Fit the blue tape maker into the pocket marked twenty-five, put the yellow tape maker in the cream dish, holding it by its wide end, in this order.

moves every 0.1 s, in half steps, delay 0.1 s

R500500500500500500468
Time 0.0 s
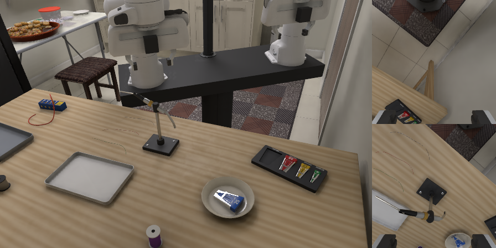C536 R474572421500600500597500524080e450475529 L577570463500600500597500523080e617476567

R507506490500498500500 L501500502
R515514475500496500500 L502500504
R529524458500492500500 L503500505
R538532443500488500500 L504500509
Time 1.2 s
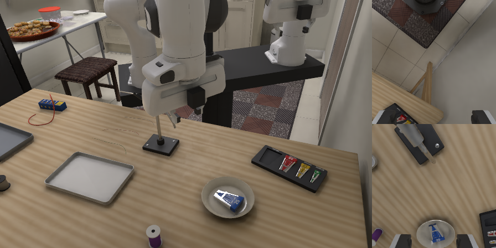C536 R499593384500600501582500557048e463495487 L580570470500600500597500523080e619475575

R550544426497476499500 L505498511
R551544424497478499500 L503500507
R548548427497480499500
R545554431497482499500 L500500500
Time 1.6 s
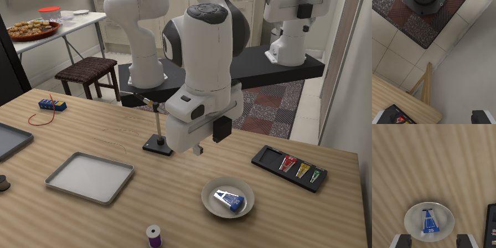C536 R511603368500600501571500570048e469513473 L581570472500600500597500523080e619475577

R537560441497484499500
R527564459498486501500
R516556477498492501500
R507540490497496499500
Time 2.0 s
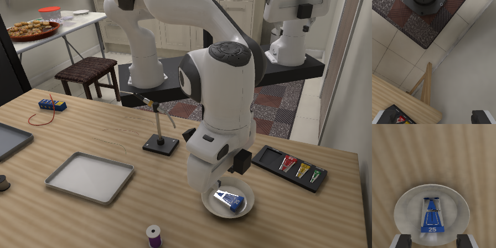C536 R517616358499600501564500577048e473532465 L581570472500600500597500523080e619475577

R500522496
hold
hold
hold
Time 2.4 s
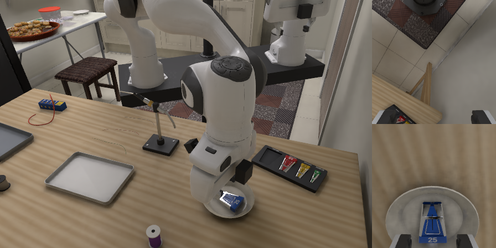C536 R517619358500600500563500577048e473534465 L581570472500600500597500523080e619475577

R500502500
R499510498
R500520496
R500526496502498499500
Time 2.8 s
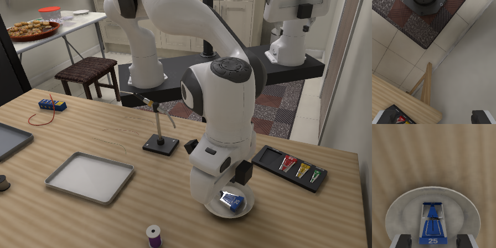C536 R517621357500600500563500577048e473536464 L581570472500600500597500523080e619475577

R502528499
R499520498
R500516500
R500508500
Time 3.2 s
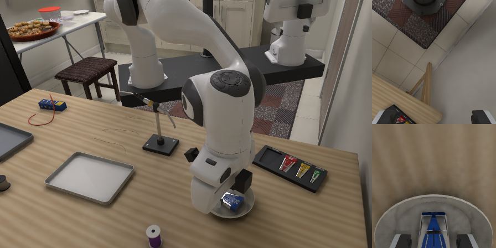C536 R517626357500600500563500578048e474539463 L581570472500600500597500523080e619475577

R500506500
hold
R500502500
R500500500500500500480
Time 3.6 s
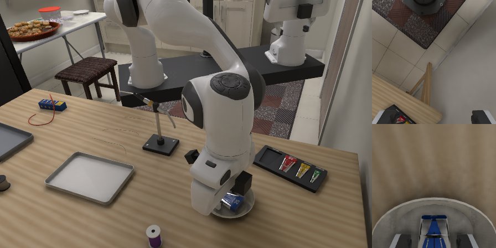C536 R517627357500600500563500578048e474540463 L581570472500600500597500523080e619475577

hold
hold
hold
hold
hold
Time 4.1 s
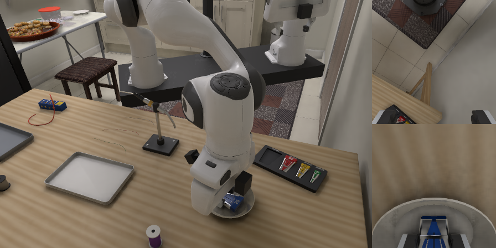C536 R517627357500600500563499578034e474540463 L581570472500600500597500523080e619475577

R500500500500500500493
R500500500500500500504
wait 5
R500486500500496500500
R503470503500490500500
R516454515499472498500
R531452530499454498500
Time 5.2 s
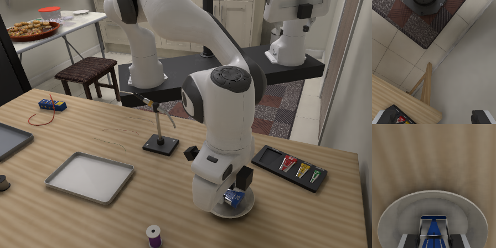C536 R518621358501600500553499585034e473535464 L581570472500600500597500523080e619475577

R545460541501440497500
R554478550501432497500
R553492553501430497500
R552494551500430496500
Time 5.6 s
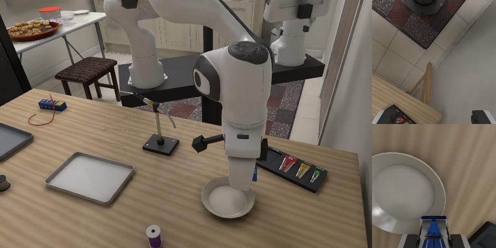C536 R529615369502600501505499600034e473525468 L581570472500600500597500523080e619475577

R553498548502432495500
R552502551503432497500
R555502552501430497500
R557504553500432496500
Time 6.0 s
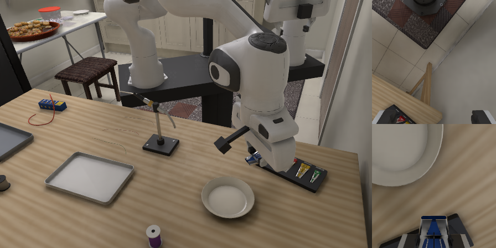C536 R543615382504600503445500584034e474521470 L581570472500600500597500523080e619475577

R550516545503446497500
R536526534501460497500
R520526519501476497500
R506522508502490499500
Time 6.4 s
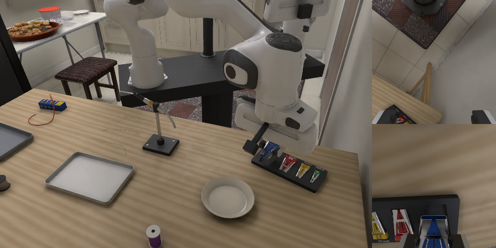C536 R549620388504600505425500567034e475523470 L581570472500600500597500523080e619475577

R500514500500496500500
R500508500
R500502500
hold
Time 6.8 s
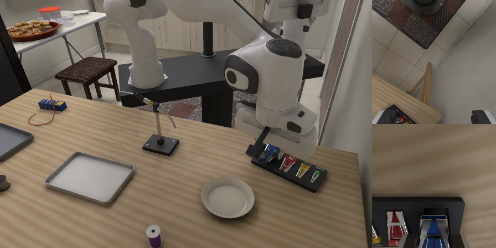C536 R549622388504600505424500565034e476524469 L581570472500600500597500523080e619475577

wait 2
R502506504
R503510507
R503512505
R501510502
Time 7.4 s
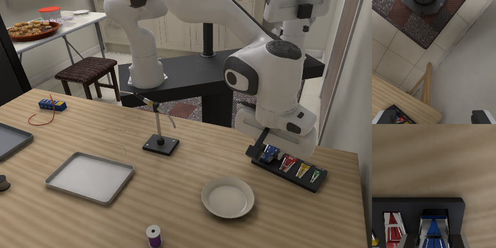C536 R550623389504600505424500565034e476524469 L581570472500600500597500523080e619475577

R498510501
R500508500
R498506496
R498504496
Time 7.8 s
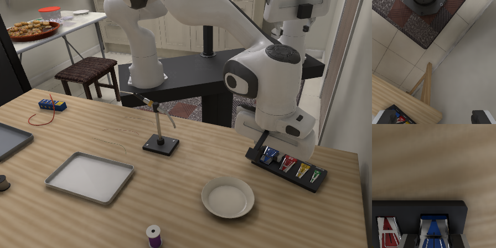C536 R550625389504600505424500565034e476525469 L581570472500600500597500523080e619475577

R497504499496500502500
R500504500494500505500
R501504502492500506500
R500502500494500505500
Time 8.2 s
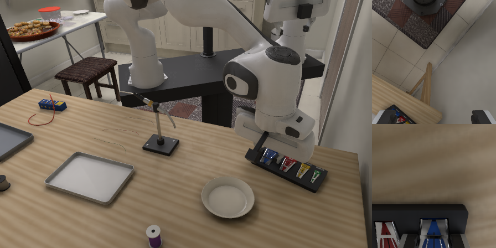C536 R550626389502600502424500565034e477525470 L581570472500600500597500523080e619475577

hold
hold
hold
R500502500500500500510
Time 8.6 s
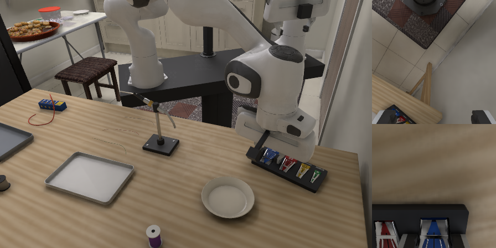C536 R550627389500600500424500565034e478524470 L581570472500600500597500523080e619475577

R500502500500500500505
hold
hold
hold
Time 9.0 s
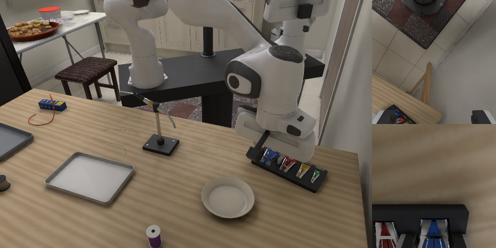C536 R550627389500600500424500565039e478524470 L581570472500600500597500523080e619475577

R500500500
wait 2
R500492500
R502484499500500500483
R507472492497500503500
R518466481494500507500
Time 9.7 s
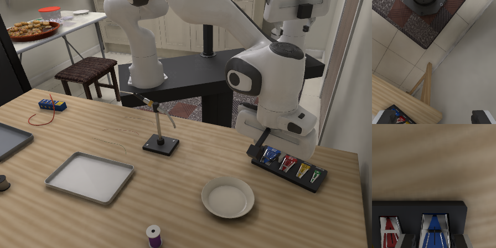C536 R550623389499600499424500565033e478523471 L581570472500600500597500523080e619475577

R539472456484500514500
R555488437478500519500
R557500443480500518500
R544500451481500516500
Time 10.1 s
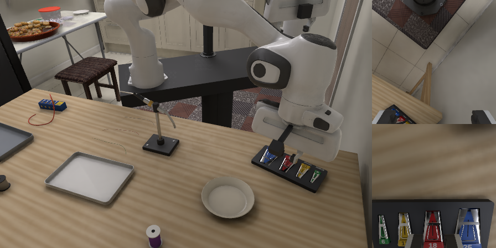C536 R560619377488598487424499565022e490538472 L581570472500600500597500523080e619475576

R529506467485500511500
R519518484
R506516493
R501510497
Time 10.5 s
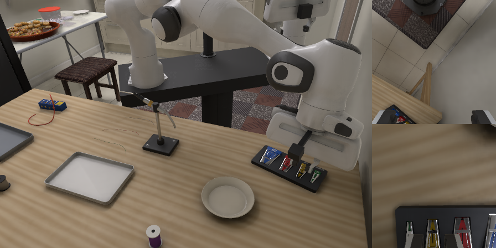C536 R564622373483597481425500566022e496553473 L581570472500600500597500523080e619475577

hold
R503502501498500501500
hold
hold
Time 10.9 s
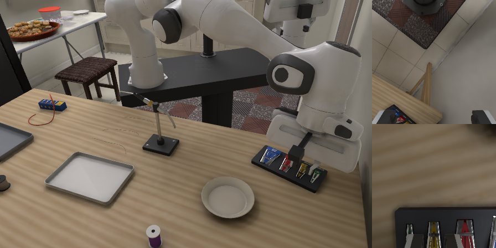C536 R565622373483597480425500566022e497553474 L581570472500600500597500523080e619475577

R499508498
R498516501500498500500
R503520505
R505512506
